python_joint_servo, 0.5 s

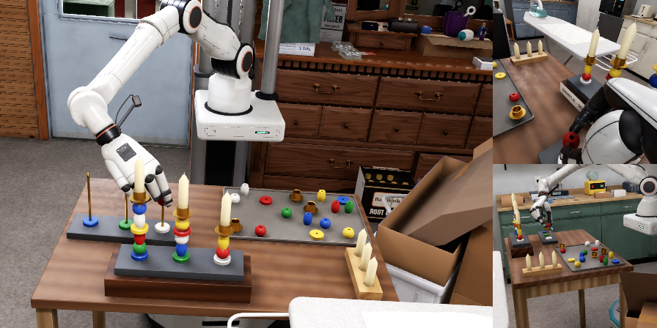R joints 37 51 68 22 87 -103, 656 -225 123, -21 39 -90, 87 49 1, 11, tips 22 45 176, 22 90 178, 10 64 89, -15 61 80, -31 59 72. Torso joints 536. Camera 1935 -219 874, -88 14 -45, 12 99 8
arm.servo_j([0.645, 0.894, 1.195, 0.377, 1.526, -1.792])
arm.gripper.move(0.011)
arm.move_thumb(0.022, 0.045, 0.176)
arm.move_index(0.022, 0.090, 0.178)
arm.move_middle(0.010, 0.064, 0.089)
arm.move_ring(-0.015, 0.061, 0.080)
arm.move_little(-0.031, 0.059, 0.072)
torso.move(0.536)

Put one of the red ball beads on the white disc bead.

arm.servo_j([0.646, 0.900, 1.196, 0.381, 1.519, -1.795])
arm.gripper.move(0.000)
arm.move_thumb(0.024, 0.056, 0.173)
arm.move_index(0.024, 0.079, 0.175)
arm.move_ring(-0.015, 0.061, 0.079)
arm.move_little(-0.030, 0.059, 0.072)
